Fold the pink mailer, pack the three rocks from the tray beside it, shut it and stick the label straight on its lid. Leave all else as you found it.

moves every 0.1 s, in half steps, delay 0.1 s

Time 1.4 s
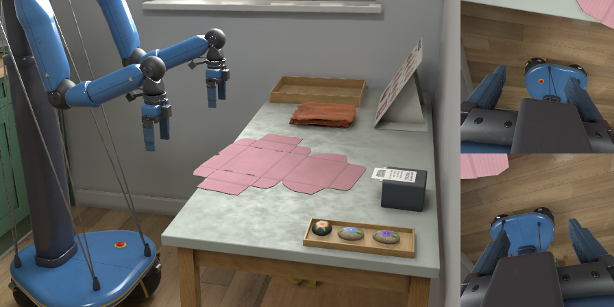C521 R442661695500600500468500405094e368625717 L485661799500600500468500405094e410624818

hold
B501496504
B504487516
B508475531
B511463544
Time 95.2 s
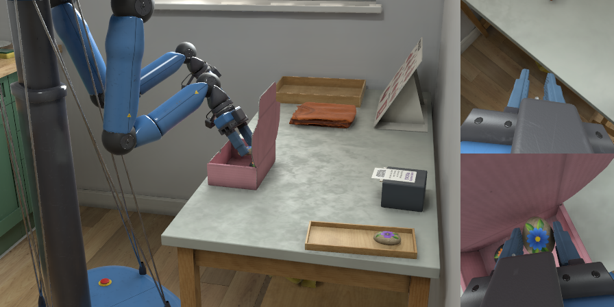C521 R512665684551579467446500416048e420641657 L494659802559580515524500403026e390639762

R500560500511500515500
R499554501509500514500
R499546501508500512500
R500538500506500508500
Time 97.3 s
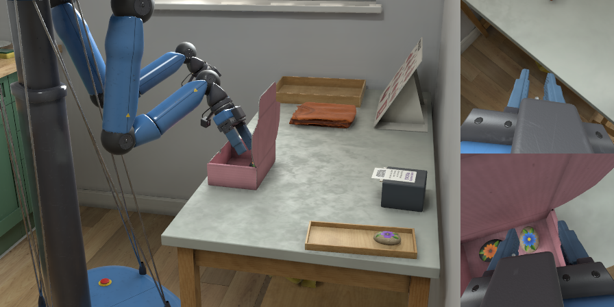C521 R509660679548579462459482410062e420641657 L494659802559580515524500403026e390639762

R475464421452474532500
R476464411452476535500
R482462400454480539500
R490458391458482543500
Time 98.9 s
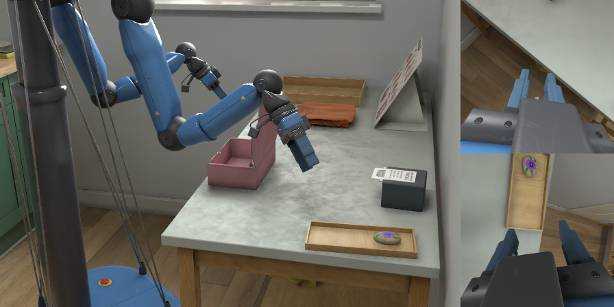C521 R550646603544579457508449414065e459639658 L494659802559580515524500403026e390639762

R612540448523506475500
R611544449528508474500
R601552454538512473500
R586560462545516474500
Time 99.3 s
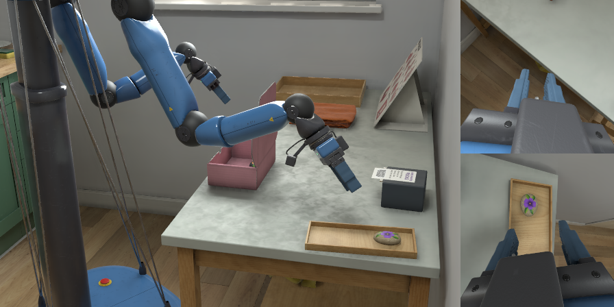C521 R574656592556577469495466406065e472633649 L494659802559580515524500403026e390639762

R562556473546518479500
R539548484542518487500
R518528492526512492500
hold
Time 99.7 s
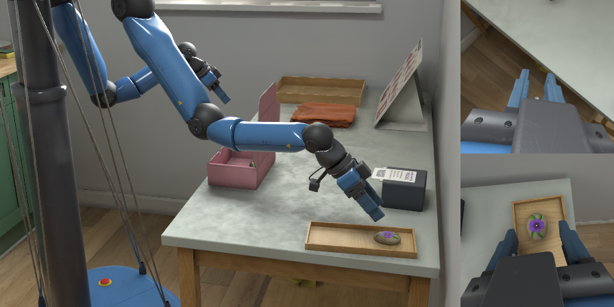C521 R586668586563576486480498402065e481625639 L494659801559580515524500403026e390639762

hold
hold
R518520498501500501500
R535540494502500504500
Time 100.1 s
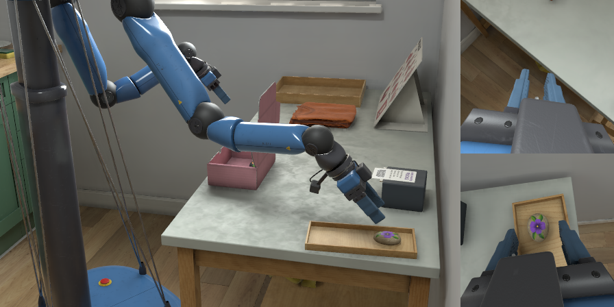C521 R587669586564576486479500402065e482624638 L494659802559580515524500403026e390639762

R532542494
R524536495500500503500
R515530498
R508528500
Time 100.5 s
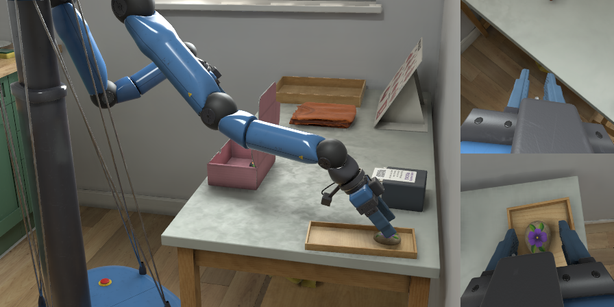C521 R593678585562577487480500402065e490616634 L494659801559580515524500403026e390639762

R503532500
R500532500
R500520500
hold
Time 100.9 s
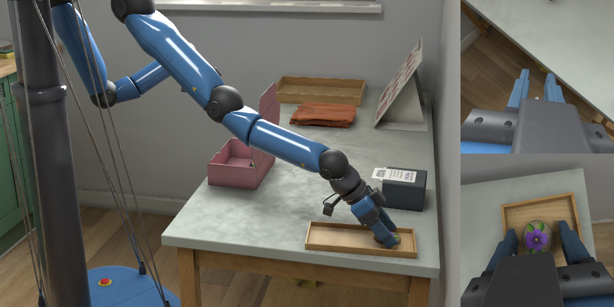C521 R594684585562577487480500402065e494611632 L494659802559580515524500403026e390639762

hold
R497500500501502501460
R500500500501502501460
R500500500499500501460
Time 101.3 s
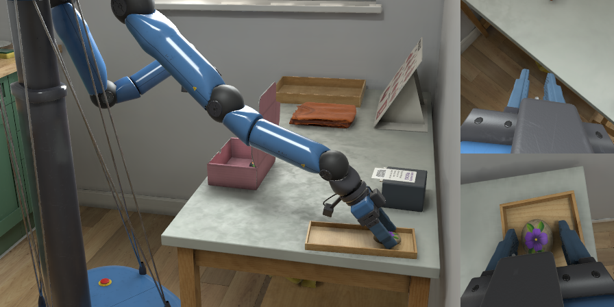C521 R594684585562578487479500402065e494611632 L494659802559580515524500403026e390639762

hold
R500500500500500500460
R499500499500500500460
R499500499500500500490
R500500500500500500490
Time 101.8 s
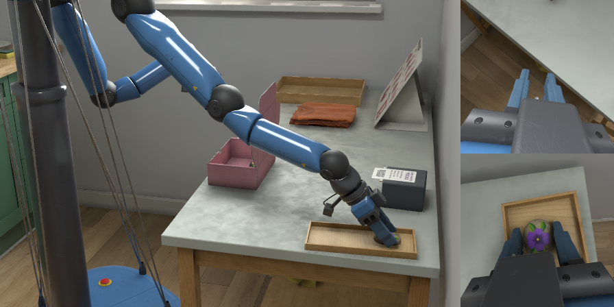C521 R594685585561578487479500402049e494611632 L494659802559580515524500403026e390639762

R500500500500500500490
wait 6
R500476500
R500452500
R499436501497498500500
R492430503492498500500
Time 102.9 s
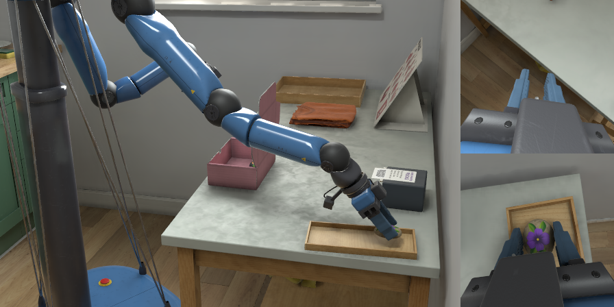C521 R594678585561578487479499402049e492614633 L494659801559580515524500403026e390639762

R475428510482496502500
R457430518472496507500
R436432529468498509500
R420434535469502510500
